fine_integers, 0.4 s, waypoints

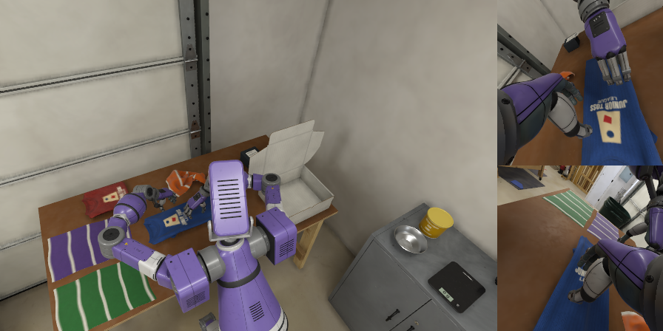R 488 -25 90, 0 0 -100, 1 100 0, 54, tips 15 12 124, 21 81 125, 4 81 126, -13 82 122. L 581 93 127, 0 -2 -100, -40 92 -2, 54, tips 15 -12 124, 21 -82 125, 4 -81 125, -13 -82 122. Base. Camera -402 301 1390, 58 -41 -70, -51 -86 8
48766,-2532,9035,109,31385,-54,5415,1494,1225,12433,2087,8134,12527,388,8146,12560,-1287,8184,12164,58131,9346,12656,6375,-30760,242,5449,1510,-1223,12425,2136,-8196,12527,382,-8148,12535,-1267,-8194,12169,0,0,0

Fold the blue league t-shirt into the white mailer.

48894,-1953,7743,-28,31385,-54,5568,1496,1146,12432,2083,8141,12528,389,8282,12561,-1282,8178,12166,60614,4900,9888,2745,-31256,-30,5622,1516,-1090,12424,2133,-8226,12528,385,-8148,12537,-1264,-8199,12172,-8,-9,0
